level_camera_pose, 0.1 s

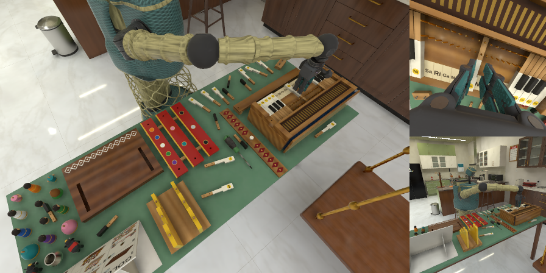R 461 735 686, 0 100 1, -80 0 -60, 19. Base. Camera 890, -1 87 49, 100 1 0
R615684421500600501420500440019 B500500500

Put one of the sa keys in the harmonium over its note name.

R606677422500600501421500439048
